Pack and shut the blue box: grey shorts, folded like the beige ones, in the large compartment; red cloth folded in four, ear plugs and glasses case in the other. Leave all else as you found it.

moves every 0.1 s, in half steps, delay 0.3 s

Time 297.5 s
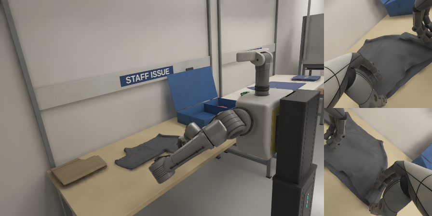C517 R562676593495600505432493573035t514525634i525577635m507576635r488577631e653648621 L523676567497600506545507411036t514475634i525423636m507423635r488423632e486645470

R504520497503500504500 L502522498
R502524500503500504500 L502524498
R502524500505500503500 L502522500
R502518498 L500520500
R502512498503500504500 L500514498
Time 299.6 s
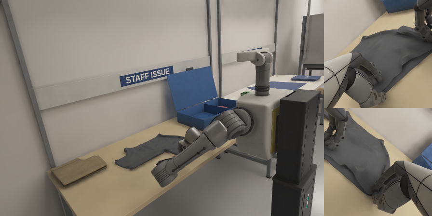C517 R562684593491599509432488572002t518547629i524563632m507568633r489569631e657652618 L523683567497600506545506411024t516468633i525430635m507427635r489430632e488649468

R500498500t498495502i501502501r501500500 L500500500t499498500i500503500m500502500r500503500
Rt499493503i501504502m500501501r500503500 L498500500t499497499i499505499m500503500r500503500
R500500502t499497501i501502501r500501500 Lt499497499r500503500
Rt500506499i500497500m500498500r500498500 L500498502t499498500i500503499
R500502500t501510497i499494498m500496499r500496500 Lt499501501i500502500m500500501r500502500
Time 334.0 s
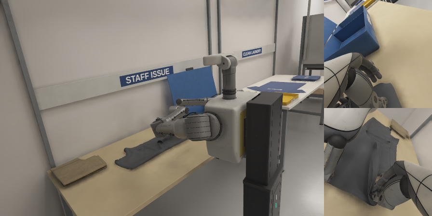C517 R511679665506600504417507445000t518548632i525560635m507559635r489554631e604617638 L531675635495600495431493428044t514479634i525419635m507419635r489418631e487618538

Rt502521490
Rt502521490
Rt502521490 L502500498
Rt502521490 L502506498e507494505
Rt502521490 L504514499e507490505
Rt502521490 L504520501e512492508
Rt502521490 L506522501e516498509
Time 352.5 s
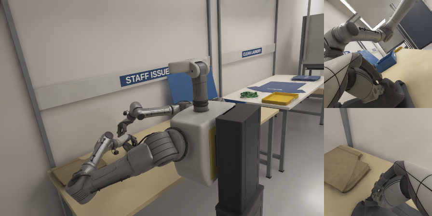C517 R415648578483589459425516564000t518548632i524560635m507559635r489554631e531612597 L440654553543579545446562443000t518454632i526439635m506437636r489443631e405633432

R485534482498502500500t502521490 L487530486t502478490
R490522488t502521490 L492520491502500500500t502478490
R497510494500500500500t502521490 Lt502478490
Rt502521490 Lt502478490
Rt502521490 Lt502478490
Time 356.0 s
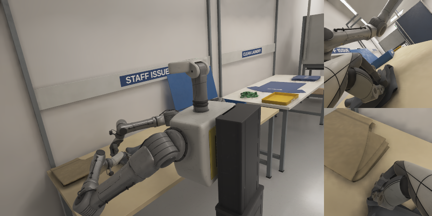C517 R402679567509584447432544559000t518548632i524560635m506559635r489554631e506619579 L432678545545576547447565445000t518454633i523439635m506438636r489445631e412647425

Rt502521490 Lt502477489
R504498501t502521490 Lt502477489
Rt502521490 Lt502477489
Rt502521490 Lt502477489
Rt502521490 Lt502477489
Rt502521490 Lt502477489
R502498500t502520491 Lt502477489
R500498500t501512495i499490496m500496498r500503500 Lt502477489
R498496502t499498500i500497499m501501500r500506500 Lt502477489
R499494504t498488502i500505500m501506500r500508499 Lt502477489
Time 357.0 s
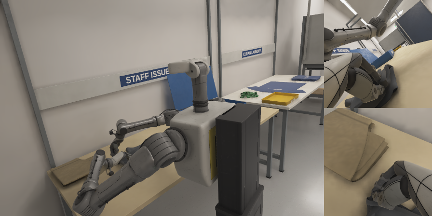C517 R402679567509584447432544559000t518548632i524560635m506559635r489554631e506619579 L432678545544576547447564445000t518454633i523439635m506438636r489445631e412647425

R499494504t498490502i500502500m501503500r500506500 Lt502477489
R499496504t498488502i500506500m500505501r500506500 Lt502477489
R497496505t499496500i500502500 Lt502477489
R496496503t499495500i500505500m500505500r500506500 Lt502477489
R498496502t499495500i500506500m500507500r500507500 Lt502477489
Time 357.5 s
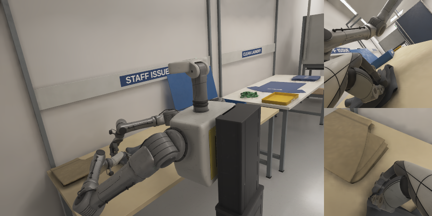C517 R401678568509584447432544559004t517542633i525562635m507562635r489561631e505618578 L432678545544576547447564445000t518454633i523439635m506438636r489445631e412647425

Rt499495500i500506500 Lt502477489
Lt502477489
Lt502477489
Lt502477489
Lt502477489
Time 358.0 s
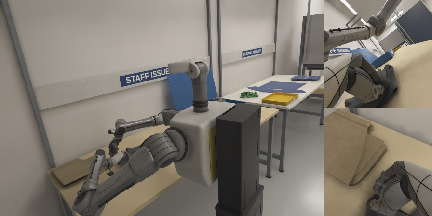C517 R400678569509584447432544559023t515531634i525570635m507571635r489571631e504617577 L432678545544576547447564445000t518454633i523439635m506438636r489445631e412647425

Lt502477489
R499496504502500502500 Lt502477489
R495492509505500503500 Lt502477489
R492486512505500505500 Lt502477489
R492480514508498509500 Lt502477489
R498466514512494510500 Lt502477489
R506452513516488509500 Lt502477489
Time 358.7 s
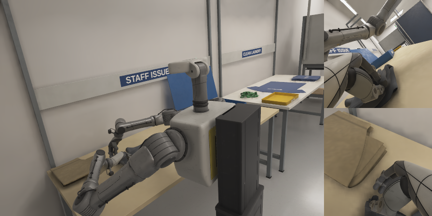C517 R399677570508586449431542559026t515530634i525572635m507572636r489572631e503617577 L432678545544576547447564445000t518454633i523439635m506438636r489445631e412647425

R515436518518484511500 Lt502477489
R524430520520480509500t500498500i500501500m500501500r500502500 Lt502477489
R537430526517476505500 Lt502477489
R549436528515474504500i500501500m500502500 Lt502477489
R565438534513472502500t500499500i500502500r500501500 Lt502477489
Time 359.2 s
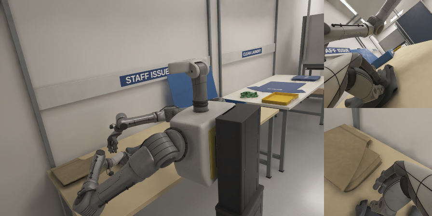C517 R399666575504592461422527557026t515530634i525572635m507572636r489572631e507613582 L432678545545576547447565445000t518454633i523439635m506438636r489445631e412647425

R577440537513470502500t500498500m500502500r500502500e567460547 Lt502477489
R588442542512470500500i500502500m500502500 Lt502477489
R595448545512472500500t500498500r500502500 Lt502477489
R595456543512472500500t500498500i500502500m500502500 L502498500t502477489
R592464541512474500500i500502500r500502500 Lt502477489
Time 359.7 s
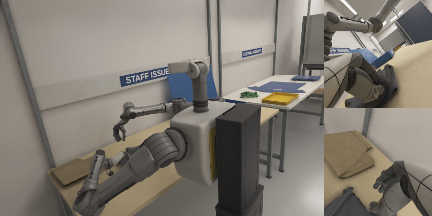C517 R415650585508597477409517539031t515527634i525574635m507574636r489575631e521604594 L432678545545576547447565445000t518454633i523439635m506438636r489445631e412647425

R592472537508480501500 Lt502477489
R592476537506484499500t500498500i500501500m500501500 Lt502477489
R594478537504486499500 Lt502477489
R593480535504486499500i500501500m500501500r500501500 Lt502477489
R595482534504486501500e587474507 Lt502477489
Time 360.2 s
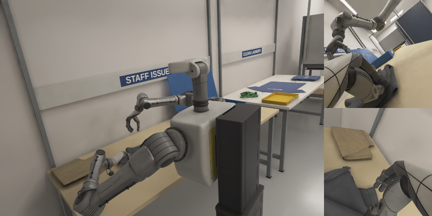C517 R439640596510599490403512520035t514525634i525577635m507577636r489577631e545597604 L432678545544576547447564445000t518454633i523439635m506438636r489445631e412647425

R597482532504486501500t500499500i500501500m500501500r500501500 Lt502477489
R601486531504486501500 Lt502477489
R596490530506488501500i500501500r500501500 Lt502477489
R579494525504490499500 Lt502477489
R558498516502492498500 Lt502477489
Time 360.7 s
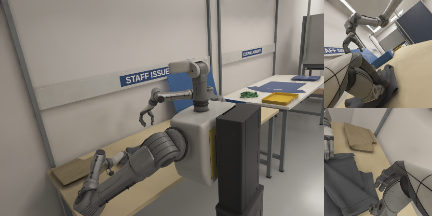C517 R464635606509600497401509508038t514524634i525578635m507578636r489579631e570591607 L432678545544576547447564445000t518454633i523439635m506438636r489445631e412647425

R530498507 Lt502477489
Lt502477489
Lt502477489
R500498498500500500500 Lt502477489
Lt502477489
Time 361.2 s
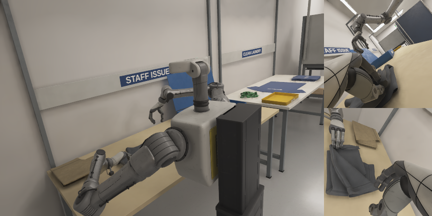C517 R479634611509600500400509501039t514523634i525579635m507578636r489579631e587587604 L432678545544577547447564444000t518454633i523439635m506438636r489445631e412647425

R501500496500500502500m500501500 Lt502477489
R503510491499500508500 Lt502477489
R506524489500498514500t500499500i500501500 Lt502477489
R507542485500498522500 Lt502477489
R509554482499498529500t500498500m500501499r500501500 Lt502477489
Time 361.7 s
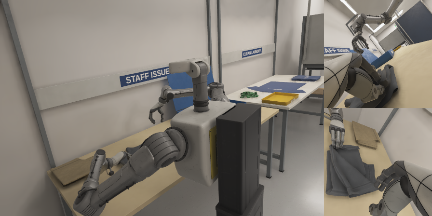C517 R479635611508600500400508501039t514523634i525579635m507579636r489579631e588587604 L432678545544577547447564445000t518454633i523439635m506438636r489445631e412647425

R510558478499496531500t500499500 Lt502477489
R510558478500496533500t500499500i500501500m500501500r500501500 Lt502477489
R508558478500496533500r500501500 Lt502477489
R508560478500496533500t500499500m500501500r500501500 Lt502477489
R508560476500496533500 Lt502477489
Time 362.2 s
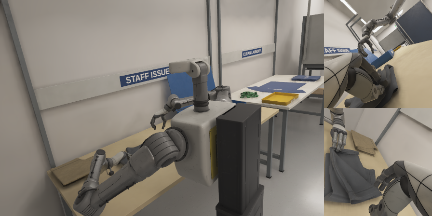C517 R480647607485599500401485499042t514522634i525580635m507580635r489580631e598593602 L432678545544577547447564444000t518454633i523439635m506438636r489445631e412647425

R508558478499496531500t500499500m500501500r500501500 Lt502477489
R507548483500498524500 Lt502477489
R506536487499498518500 Lt502477489
R503518491 Lt502477489
Lt502477489
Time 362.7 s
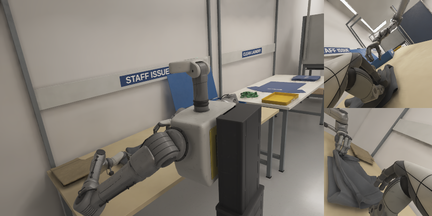C517 R481662602459591498409458495044t514521634i525581635m507581635r489582631e609607596 L432678545544577547447564444000t518454633i523439635m506438636r489445631e412647425

Lt502477489
Lt502477489
Lt502477489
Lt502477489
R497496496 Lt502477489
Lt502477489
Lt502477489
R499498496 Lt502477489
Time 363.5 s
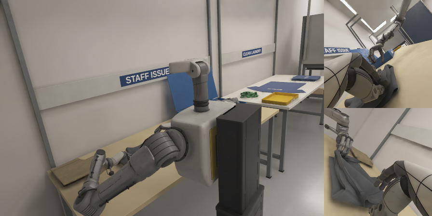C517 R481666601453588497412453495044t514521634i525581635m507581635r489582631e612614593 L432678545544577547447564444000t518454633i523439635m506438636r489445631e412647425

Lt502477489
Lt502477489
Lt502477489
R497500496 Lt502477489
R489506496501502496500 Lt502477489
R481512493500506490500m500499500r500499500 Lt502477489
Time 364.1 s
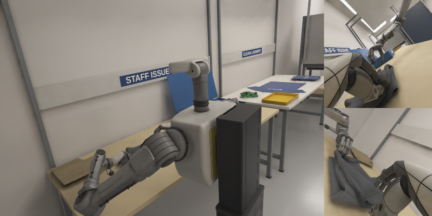C517 R481666601453588497412453495044t514521634i525581635m507581635r489582631e611614593 L432678545544577547447564444000t518454633i523439635m506438636r489445631e412647425

R470516493501508484500t500501500 Lt502477489
R466520492501510480500m499500500 Lt502477489
R470522493501510480500t500505500i500497500m500499500r500499500 Lt502477489
R479522494501508482500t500500501i499500500m500500501 Lt502477489
R487522496502504489500t500499500m500499500 Lt502477489
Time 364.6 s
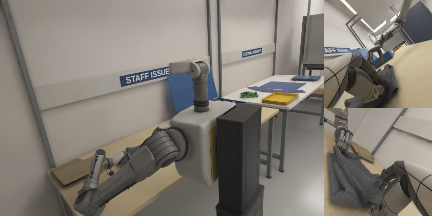C517 R476669600461592499408461499043t514521634i525581635m507581635r489581631e607620594 L432678545544577547447564444000t518454633i523439635m506438636r489445631e412647425

R493522497501502496500t500498500i500501500 Lt502477489
R496522499502500498500 Lt502477489
R495520497500500498500 Lt502477489
R497514496 Lt502477489
R500510498 Lt502477489
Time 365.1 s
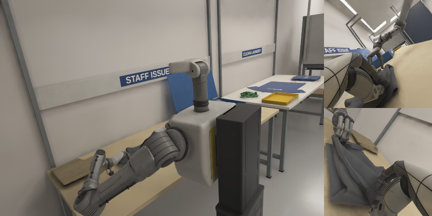C517 R472676600472596501404472503042t514522634i525580635m506580635r489580631e598627595 L432678545544577547447564445000t518454633i523439635m506438636r489445631e412647425

R500506498 Lt502477489
R500504498 Lt502477489
R500500498 Lt502477489
Lt502477489
Lt502477489
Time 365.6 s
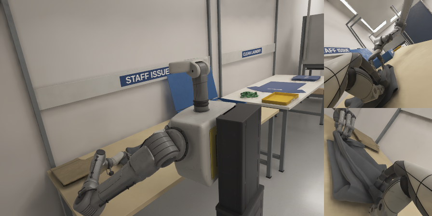C517 R471680599472596501404472503042t514522634i525580635m506580635r489580631e597630594 L432678545544577547447564444000t518454633i523439635m506438636r489445631e412647425

Lt502477489
Rt500503500i500498500m500498500r500498500 Lt502477489
Rt500504500m500499500r500495500 Lt502477489
Rt500501500i500499500r500498500 Lt502477489
Rt500502500i500499500m500499500r500499500 Lt502477489
Rt501509498i500495499m500497499r500497500 Lt502477489
Rt500502500i500498500m500498500r500498500 Lt502477489
Rt500502500i500499500r500498500 Lt502477489
Rt500509498i499495499m500497499r500497500 Lt502477489
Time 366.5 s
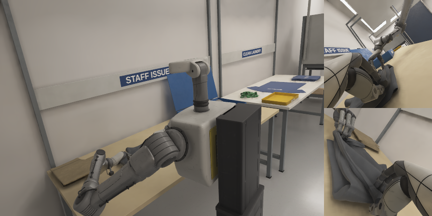C517 R471680600472596501404472503038t514524634i525578635m506578635r489577631e597630594 L432678545544577547447564445000t518454633i523439635m506438636r489445631e412647425

Rt502519495i499489498m500494499r500496500 Lt502477489
Rt502525492i499485497m500492498 Lt502477489
Rt501519493i499488497m500493498r500497500 Lt502477489
Rt500511496i499492498m500494499r500496500 Lt502477489
Rt499509497i499492497m500495499r500495500 Lt502477489
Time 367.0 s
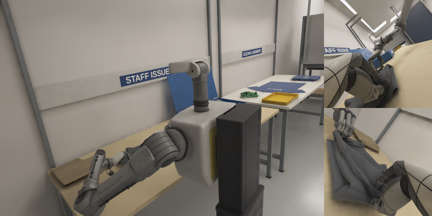C517 R471680600472596501404472503013t517541631i524568634m506572634r489572631e597630594 L432678545544577547447564445000t518454633i523439635m506438636r489445631e412647425

Rt499509497m500496500r500496500 Lt502477489
Rt500510496i499490497m500496499r500496500 Lt502477489
Rt500511496i499489497 Lt502477489
Rt500511495i499488496m500496499r500498500 Lt502477489
Rt500512495i499487496m500496499r500498500 Lt502477489
Rt500512495m500495499r500498500 Lt502477489
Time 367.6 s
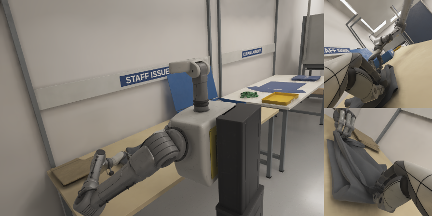C517 R471680599472596501404472503000t519550629i524565634m506564633r489565631e597630594 L432678545544577547447564444000t518454633i523439635m506438636r489445631e412647425

Rt500513495i498487496r500498500 Lt502477489
Rt500513494i498486495r500498500 Lt502477489
Rt500514494m500495499r500498500 Lt502477489
Rt501514494i498485495 Lt502477489
Rt501514494 Lt502477489
Rt501515493i498484494m499494497r500498500 Lt502477489
Rt501516493 Lt502477489
Rt501516493 Lt502477489
R500496498t501516493 Lt502477489
R498486498502500498500t501516493m500494498 Lt502477489
R496474499501500496500t501516493 Lt502477489
R490462500501500494500t501516493 Lt502477489
R486456498499500492500t501516493i498483494r500499500 Lt502477489
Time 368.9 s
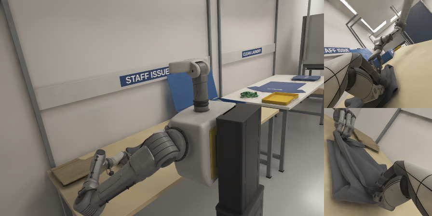C517 R471680599472596501404472503000t519550630i524565635m506561634r489559631e597630594 L432678545544577547447564444000t518454633i523439635m506438636r489445631e412647425

R482456499500500490500t501516492 Lt502477489
R480458499500500490500t501516492m500494497 Lt502477489
R474460500500500490500t501517492m500493497r500499500 Lt502477489
R468462501498500490500t501517492i498483493 Lt502477489
R464466502498500490500t501517492 Lt502477489
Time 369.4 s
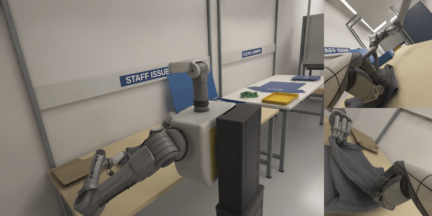C517 R468671600478598501402478503000t519550631i525564636m506561634r489558631e592623598 L432678545544577547447564444000t518454633i523439635m506438636r489445631e412647425

R464470502500500490500t501517492e446476515 Lt502477489
R468476501501500492500t501517492 Lt502477489
R478484502t501517492 Lt502477489
R490492500t501517492 Lt502477489
Rt501517492 Lt502477489
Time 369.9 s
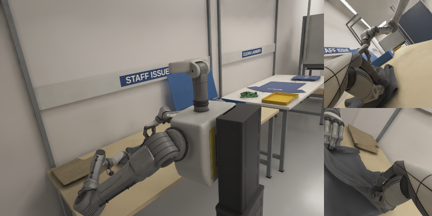C517 R460663601487599500401487503000t519550631i526564635m506561634r489557631e580617602 L432678545544577547447564444000t518454633i523439635m506438636r489445631e412647425

Rt501517492 Lt502477489
Rt501517492 Lt502477489
Rt501517492 Lt502477489
Rt501517492 Lt502477489
Rt501517492 Lt502477489
Rt501517492 Lt502477489
R502498500t501517492 Lt502477489
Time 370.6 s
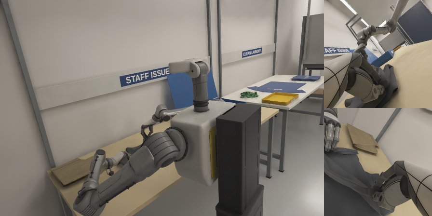C517 R457661601489599500401489503000t519550631i526564635m506561634r489557631e576616603 L432678545544577547447564444000t518454633i523439635m506438636r489445631e412647425

Rt501517492 Lt502477489
R502498498t501517492 Lt502477489
Rt501517492 Lt502477489
Rt501517492 Lt502477489
Rt501517492 Lt502477489
R492494499499500496500t501517492 Lt502477489
R480490501501500494500t501517492 Lt502477489
R464486502501500492500t501517492 Lt502477489
R452484504500502490500t501517492 Lt502477489
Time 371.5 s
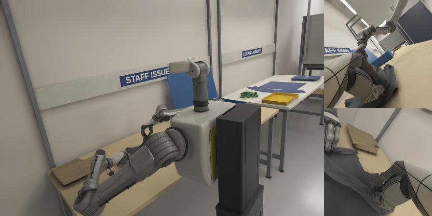C517 R457661601490599500401490503000t519550631i526564635m506561634r489557631e576616603 L432678545544577547447564445000t518454633i523439635m506438636r489445631e412647425

R445486501500502488500t501517492 Lt502477489
R446488503500502486500t501517492 Lt502477489
R448492503500502488500t501517492 Lt502477489
R448498503500502488500t501517492 Lt502477489
R448506503502500487500t501517492 Lt502477489
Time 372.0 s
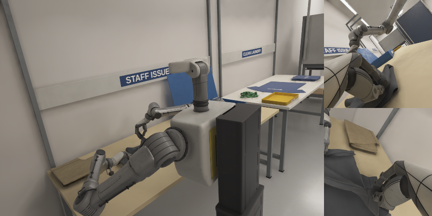C517 R447658602498600500400498504000t519550631i526564635m506561634r489557631e562613604 L432678545544577547447564444000t518454633i523439635m506438636r489445631e412647425

R446512503502500487500t501517492 Lt502477489
R448518505500502490500t501517492 Lt502477489
R450522505500502490500t501517492 Lt502477489
R456524504500502490500t501517492 Lt502477489
R460524503500502490500t501517492 Lt502477489
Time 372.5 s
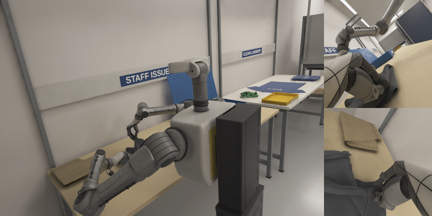C517 R432660604511599499401511505000t519550631i526564635m506561634r489557631e542611601 L432678545544577547447564444000t518454633i523439635m506438636r489445631e412647425

R464526502503500491500t501517492 Lt502477489
R468530503503500491500t501517492 Lt502477489
R472532503501500492500t501517492 Lt502477489
R474532502501500492500t501517492 Lt502477489
R478528502501500494500t501517492 Lt502477489
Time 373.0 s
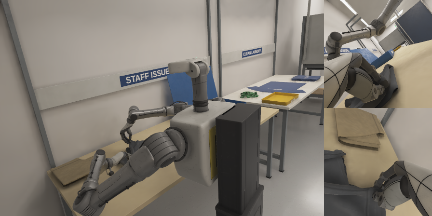C517 R421667605521598498402521506000t519550631i526564635m506561634r489557631e524611594 L432678545544577547447564445000t518454633i523439635m506438636r489445631e412647425

R486524500501500494500t501517492 Lt502477489
R492522499501500496500t501517492 Lt502477489
R493518497501500496500t501517492 Lt502477489
R496514499t501517492 Lt502477489
R498508498502500498500t501517492 Lt502477489
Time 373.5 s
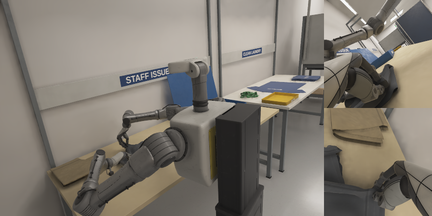C517 R415675606529596498404529506000t519550631i526564635m506561634r489557631e511612585 L432678545544576547447564445000t518454633i523439635m506438636r489445631e412647425

R502504500t501517492 Lt502477489
Rt501517492 Lt502477489
Rt501517492 Lt502477489
Rt501517492 Lt502477489
Rt501517492 Lt502477489
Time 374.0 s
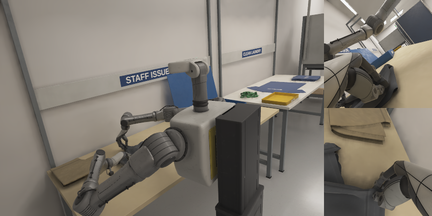C517 R414679606531595498405531506000t519550631i526563635m506561634r489557631e506613581 L432678545544576547447564445000t518454633i523439635m506438636r489445631e412647425

Rt501517492 Lt502477489
Rt501517492 Lt502477489
R506496499t501517492 Lt502477489
Rt501517492 Lt502477489
Rt501517492 Lt502477489
Rt501517492 Lt502477489
Rt501517492 Lt502477489
R502498498t501516492i497484494 Lt502479491
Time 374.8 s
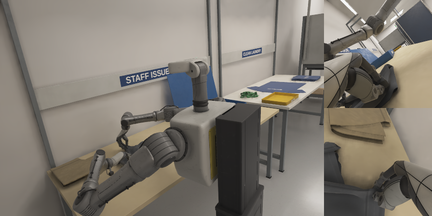C517 R414679606531595498405531506000t519550631i526564635m506561634r489557631e507613582 L432678545544576547447564445000t518454633i523439635m506438636r489445631e412647425

R500498498t500508497i498489497m500496499r500502500 Lt501488495i500510496m500506497r500497500
R498496498t498494502i499497499m500502500r500506500 L502496500t499501500i501502499m500501499r500493500
Rt497486503i499502500m500505501r500509500 Lt498509502i501496500m500497500r500492500
R500496500i499501500m501503501r500505500 Li501498500m500499499r500494500
R498498498t498487502i500506501m501505501r500505500 Lt498511501i501493500m500495499r500494500
R498498498t499496501i500502500m500502500r500502500 L502496500t499504500i500498500m500499500r500497500
R500496498t499496500i500505500m500505500r500505500 Lt499504500i500495500m500496500r500495500
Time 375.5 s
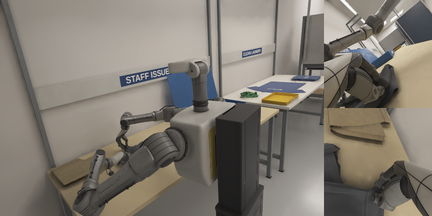C517 R413678606531595498405531506003t517543633i525562635m506563635r489563631e505613581 L432677545544576547447564445003t517457633i524439635m507437636r489439631e412647425

R500496498t499496500i500506500m500506500r500506500 Lt499504500i500495501m500495501r500495500
Li500496500m500495500r500495500
Rr500503500 Lt500502500
hold
hold
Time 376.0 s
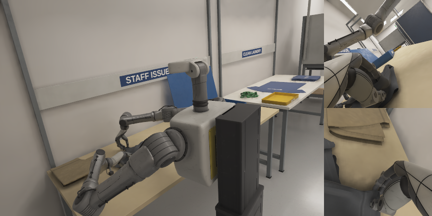C517 R412678606531595498405531506022t515531635i525569636m507570636r489570631e503612579 L432677545544576547447564445020t516467634i525432635m507432635r489431631e412647425

R502496498 L499498496495500505500
R498496498 L497496492490500510500
R496492499 L492496489483500517500
R496488499 L488498488477500522500e467444508
R495486497500500502500 L483498485478500524500e466440506
R495482497501502504500 L480498479477500522500
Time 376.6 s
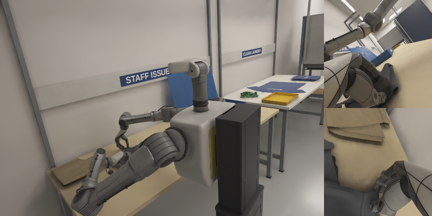C517 R411678606531595498405531506027t515529635i525573636m507572636r489573631e502612578 L431677544542580544445561442024t515469634i525430635m507429635r489429631e410644425

R498474498501504508500 L478498475479498520500
R500466500500504510500 L473498474479496520500i500499500
R504462499500504510500 L474498476481494518500
R504460497500504510500e524484522 L478496479483492517500t500501500i500498500m500499500r500499500
R511458496502506510500t500498500i500502500m500502500r500502500e531488529 L481488483486482513500t500502500i500498500m500498500r500498500
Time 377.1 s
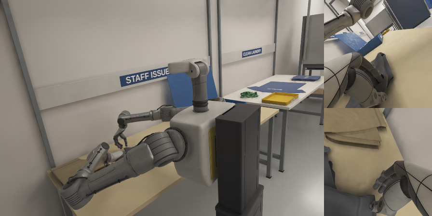C517 R409674606528596498404528508027t515529635i525573636m507572636r489573631e502610578 L425678539525593527436536432024t515469634i525430635m507429635r489428631e402630424

R519456493502508510500t500500499i500500499m500500499r499500500e540494532 L482474487491472508500i500499500m500499500
R528456487499508508500t500497500i500503500m500503500r500503500 L484460491492468503500t499504500i500497500m500497500r500497500
R536456484499508508500t500499500i500501500m499500500r500501500 L485448494494466503500t500501500i500499500m500499500r500499500
R542456483501508508500t499496500i500504500m500504500r500504500 L485442496494466503500t499504500i500496500m500496500r500496500
R544460482501508508500t500499500i500501500m500501500r500501500 L486440498494466503500t500501500i500499500m500499500r500499500
